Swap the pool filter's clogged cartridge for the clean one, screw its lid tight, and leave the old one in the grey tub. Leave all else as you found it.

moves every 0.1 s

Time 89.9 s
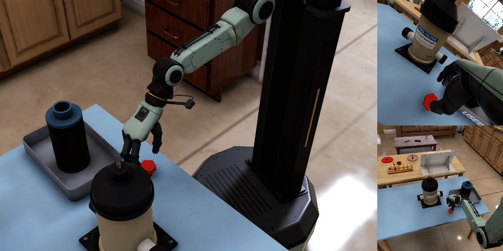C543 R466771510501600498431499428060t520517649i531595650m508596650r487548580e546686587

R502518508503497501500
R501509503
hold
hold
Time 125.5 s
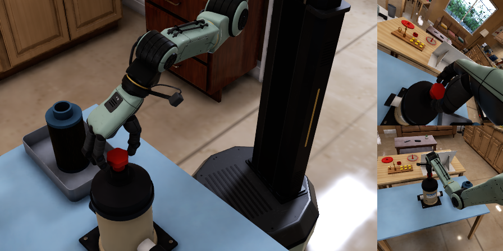C543 R456706448500600501419500441051t519521648i530590650m508591650r487548580e521668540

R499500500499468499500
R499501500499468499500
R499500500499468499500
R500500500500468499500
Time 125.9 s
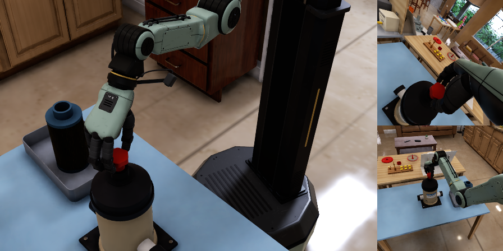C543 R456706448499600501457500410051t519521648i530590650m508591650r487548580e516669544

R500500500500467499500
R500501500500467499500
R499500500500467499500
R499500500500466498500
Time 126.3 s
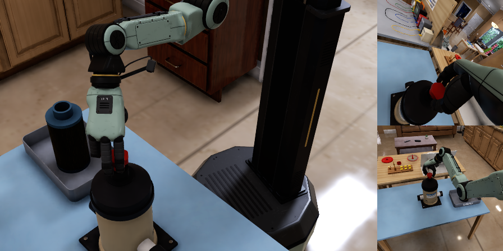C543 R456707448499600501507501400051t519521648i530590650m508591650r487548580e508663541

R500499500500464498500
R500499500500466499500t500503500i500497500m500497500
R500499500500471499500t500505500i500495500m500495500
R500499500500480499500
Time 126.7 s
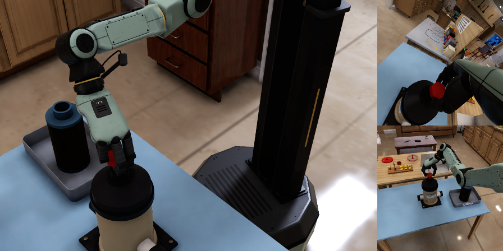C543 R456707448499600500552500415045t519523649i530587650m508587650r487548580e497651534

R500499500500490499500t500499500i500499500m500495500
R500500501500503499500t500507499i500497499m500498499
R500500501500517500500t501521496i499490498m500492497r500501497
R500500501500525500500t503535490i498483496m500486495r500500496
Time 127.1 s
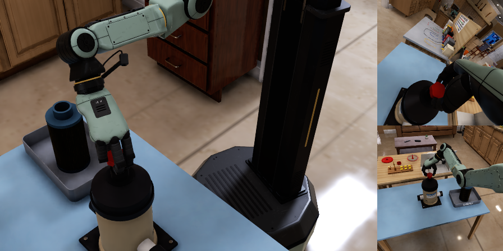C543 R456707448500600500541500409042t519526648i531586650m508585649r487549578e497652535

R500499500500530500500t504537488i498481495m499484494
R500500499500533500500t505537488i498480495m499482494r500500497
R501499499500534500500r500500497
R501500499500534501500r500500497
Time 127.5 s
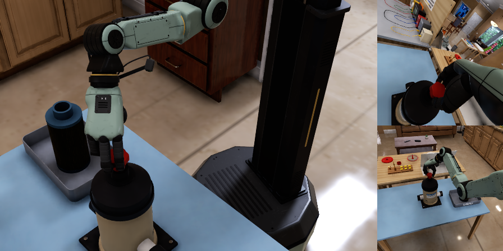C543 R456707448501600500492500400040t518526648i531586650m507584649r487548574e507663542

R500500499500534501500r500501497
R501500499500533501500t505534490i498482496m500485495r500501497
R500500499500533501500t505532491i498483496m500486496r500501497
R500500498500532501500t505530492i498484497m500487496r500501497
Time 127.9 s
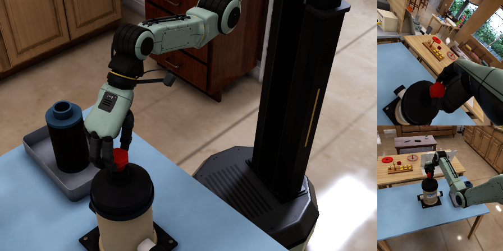C543 R456707448500600500444500417040t518526648i532585650m507584649r487550570e516669544

R500500498500532501500t505528493i497486497m500488497
R500500498500533500500t504525494i498487497m500490497r500501498
R500500498501533500500t504523495i498489497m500491497r500502498
R500500498501534501500t504520496i498490498m500493498
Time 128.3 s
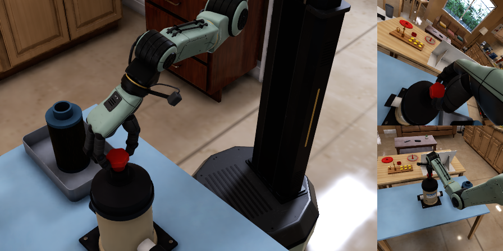C543 R456707448501600500411501454041t518525649i531585650m507584650r487552567e521668540

R500500498501535501500
R500500498501536501500t505524494i498489497m500492497
R500500498501536501500t505527493i499487497m501490496
R500500498501535500500t505528493
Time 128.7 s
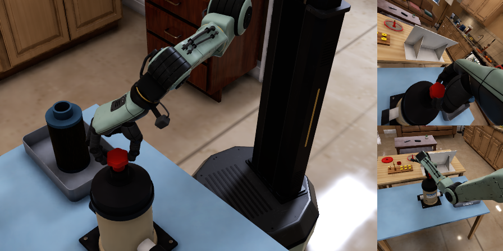C543 R456707448500600500400500507040t518525649i531585650m508584649r487552567e522662530

R499500498500534500500t505528493m500489497
R499500497501532500500t503513498i499494499m500495499
R499500497501528500500t501500500i499500500m499500500
R499500498501519500500t501499500i499501500
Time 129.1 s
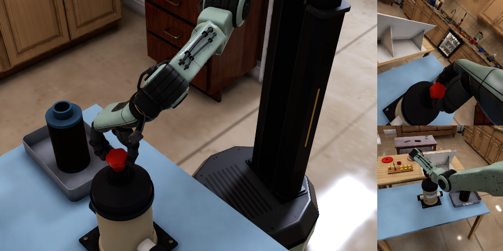C543 R456707448500600500413500550043t516524649i531585650m507585650r487552567e519648517

R499500498501508500500t502499500m500501500
R500500499t502500500i500502500
R501499500500500500500t502499500i500503500m500502500
Rt502497500i500504500m500504500
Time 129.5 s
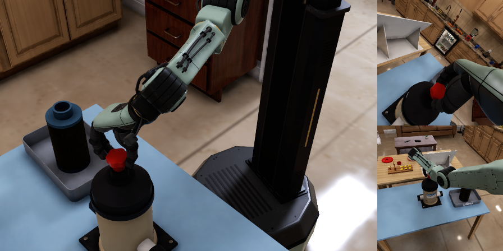C543 R456707448500600500416500553047t518522649i530588650m507587650r487552567e518645514

R500500500t502496500
Rt501498500r500499502
R500500500500492500500t500501500m501501500r500498506
R500500500500481500500t500502500
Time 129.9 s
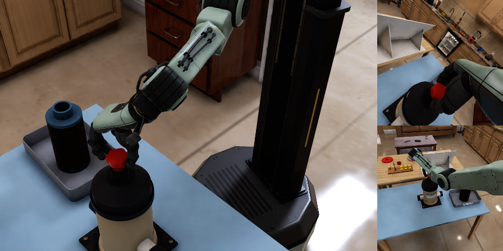C543 R456707447500600500411500545052t519520649i530590650m508590650r487550571e519647515

R500500501500475500500r500499506
R500500502500471500500r500499506
R500501501500466500500r500499506
R500501500500464500500r500499504
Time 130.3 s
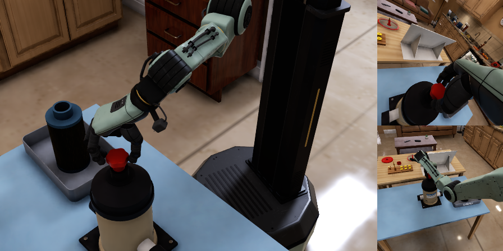C543 R456707448500600501400500499051t519521649i530590650m508590650r487549578e522660528

R500500501500464500500r500499502
R500500501499464500500
R499500501499465499500
R500500500499466499500
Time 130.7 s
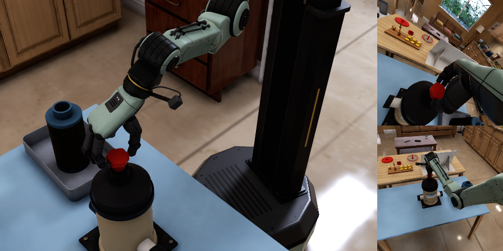C543 R456706448500600501415500447051t519521649i530590650m508590650r487548579e522668539

R500500499499467500500
R500501500500468499500
R499501500500468499500
R499500500499468499500
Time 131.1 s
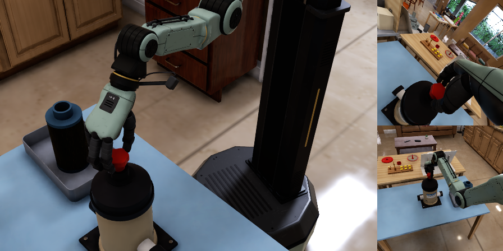C543 R456707448499600501451500413051t519521649i530590650m508590650r487548579e517669543

R499500500499468499500
R499500500500467499500
R500501500500467498500
R500500500500467498500
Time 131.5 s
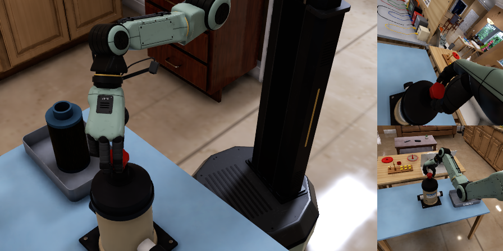C543 R456707448499600500500500400051t519521649i530590650m508590650r487548579e509664542

R500500500500467499500
R500499500500469499500
R500499501500471498500
R500499500500472498500t500501500i500499500m500499500
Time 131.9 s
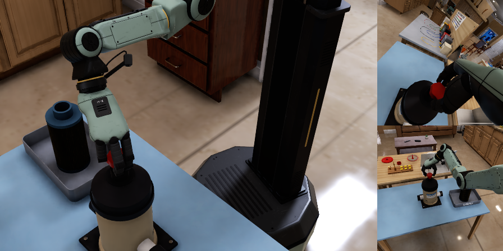C543 R456707448500600500546500411051t519521649i530590650m508590650r487548579e499654536

R499500500501474499500t500505500i500495500m500495500
R499500500501478500500t500508500i500492500m500492500
R500499500500483500500t500511500i500490500m500490500
R501499501500490500500t500499500i500500499m500499500
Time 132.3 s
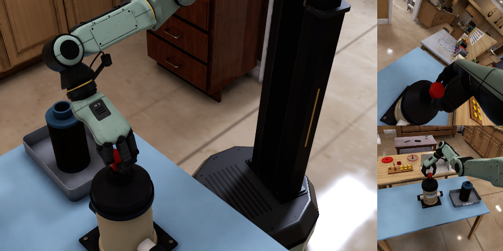C543 R456707447500600500570500429043t519524649i531587651m508584651r487548579e490639528

Rt501510498i500495498m500496498r500500499
Rt503525494i499488497m500490496r500500497
R500499501500500499500t504538488i498481495m499483493r500500496
Rt504538488i498480495
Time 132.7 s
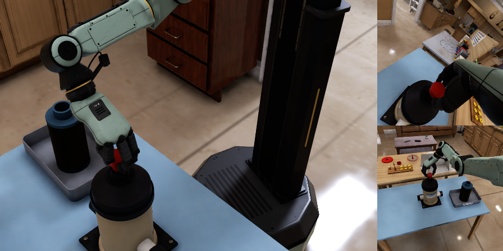C543 R456707448500600500572500430040t519526648i531587650m508584650r487548576e489637527

Rt505538488i498479495m499482493r500500497
R501499500500502500500r500500497
R501499500500510501500r500500497
R500499501500517501500r500501497
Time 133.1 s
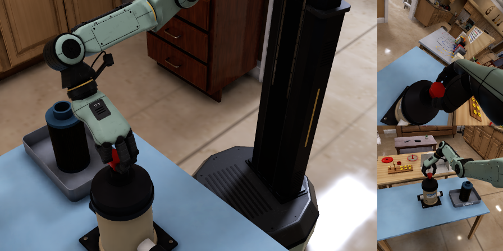C543 R456707447500600500564501423040t518526649i532586650m507584649r487548573e491641528

R501499501500521500500r500501497
R501499501500524500500
R501499500500527500500r500501497
R501499500499530500500
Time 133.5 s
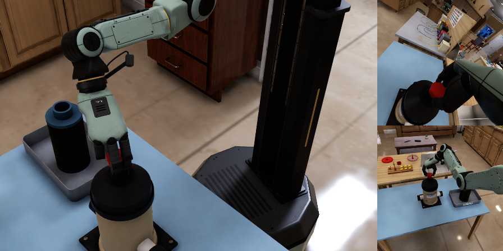C543 R456707448500600501531501405040t518526649i532586650m507583649r487550569e499655536

R501499500499532500500
R501499500500533501500t506538487i497480495m500483494r500502499
R501499499500533501500
R501499499500533500500
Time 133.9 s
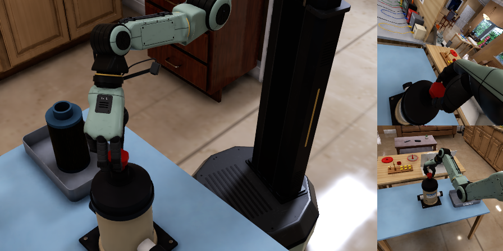C543 R456707448501600501481501402040t518526649i531586650m507584650r487552568e510665543

R501499499500533500500
R501499499500533501500
R501499498500533501500
R501499498500534501500t508538487
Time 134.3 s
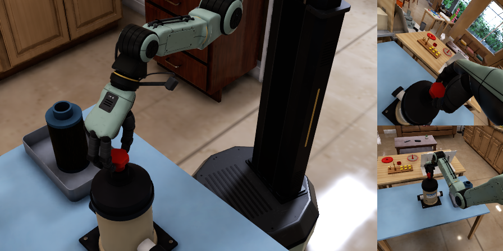C543 R456707448501600500436501423040t517526648i531585650m507584650r487552568e518669544

R501499498500534501500
R500499498501533501500
R500499498501533501500
R500499498500534501500t512539487
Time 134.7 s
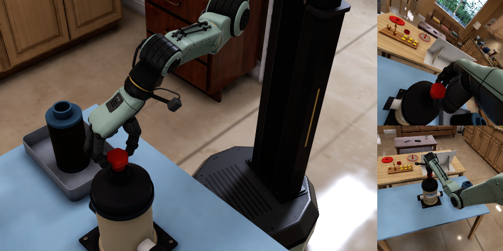C543 R456707448500600500407500464039t512526648i532584650m508584650r487552568e522668539

R500499499500533500500
R499498499501525500500t518539488i496482495m499481493
R499498500501516500500
R500498499501513500500t522539488
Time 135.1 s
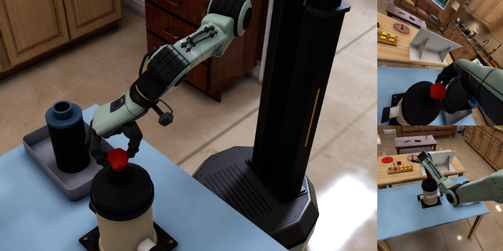C543 R456707448500600500400500494038t508527647i532583650m508584650r487552568e523664532

R500498499501514500500t523539487
R500500500500499500500t524539487
Rt525540487
hold
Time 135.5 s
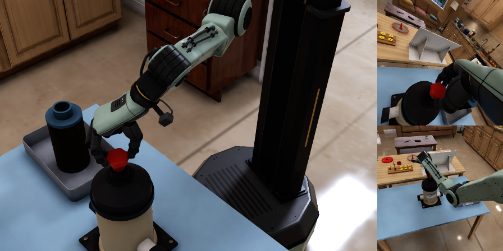C543 R456707448500600500400500493039t512527648i532584650m508584650r487552568e523663532

Rt523540486i495480494
hold
Rt520535489i496483495m500484494
Rt510515498i498493499m500493498
R500500499500502500500t500499500i501500500m500500501
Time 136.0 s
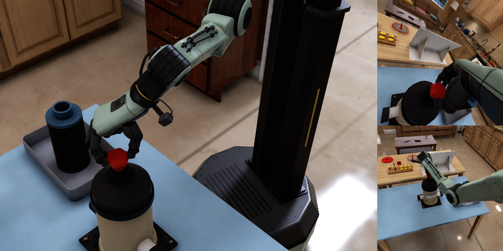C543 R456707448500600500400500493040t512526648i532584650m508584650r487552568e523663532

R500500499500501500500i500501500m500501500
R500499499
R500492500t501500500i500501500m500501499
R500482500499502500500t501499500i500502500m500502500
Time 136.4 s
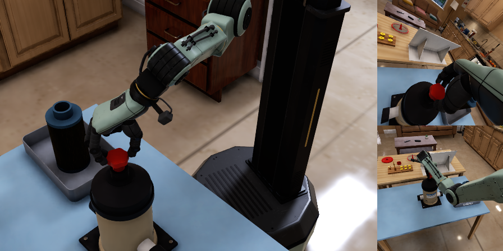C543 R456704448500600499400500494043t511524648i532586650m508586650r487552568e523663531

R503475505495502500500t503495500i500506500m500506500r500499502
R506474511489501499500t505493500i499508500m500509500r500498506
R508476516485500499500t506492501i499510500m500510500
R509479519483500499500t504492501i499510500m500510500r500499507
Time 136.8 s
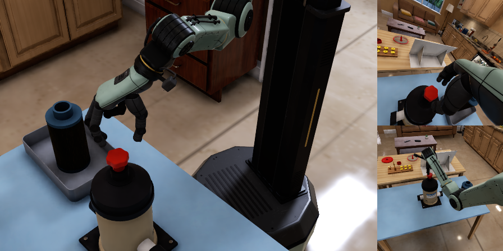C543 R459693452500598481400499495061t517516649i531596650m508596650r487550573e524668538

R511482521482500498500t503491500i499511500m500511500r500499506
R512485521482500498500t502490500i500511500m500511500r500499505
R512486522482500499500t501489500i500511500m500511500r500499503
R514486523481500499500t501489500i500510500m500511500
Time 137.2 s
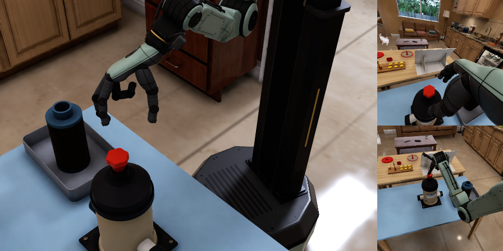C543 R465686460502589455400500495087t519504649i531610650m508610650r487549579e530678554

R514487523483500499500t500491500i500508500m500509500
R512489520488500499500m500504500r500500501
R508492513493499499500
hold
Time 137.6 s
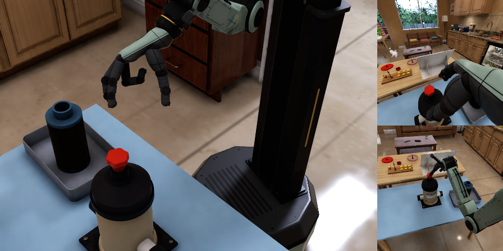C543 R469681467503581441400500495100t519497649i531616650m508616650r487548580e536682567

hold
R500501499
hold
hold
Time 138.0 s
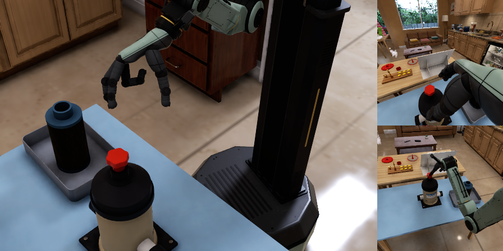C543 R469681466503581441400500495100t519497649i531616650m508616650r487549580e536683567

hold
hold
hold
hold
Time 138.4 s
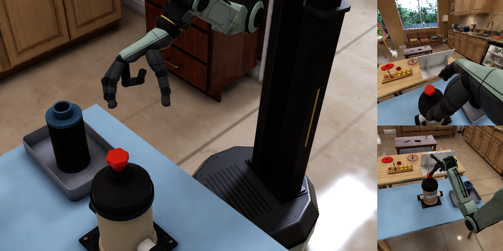C543 R469681466503581441400500495100t519497649i531616650m508616650r487549580e536683568

hold
hold
hold
hold
hold
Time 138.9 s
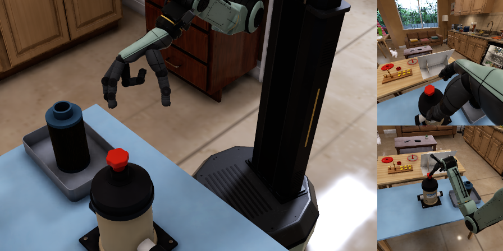C543 R469681467503581441400500495100t519497649i531616650m508616650r487549580e536683567

hold
hold
hold
hold
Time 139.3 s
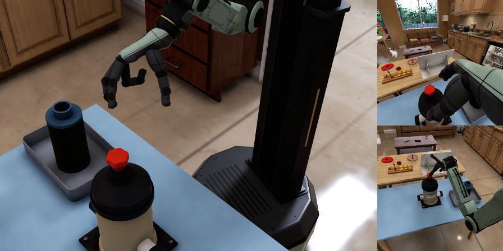C543 R469681467503581441400500495100t519497649i531616650m508616650r487549580e536683567

done
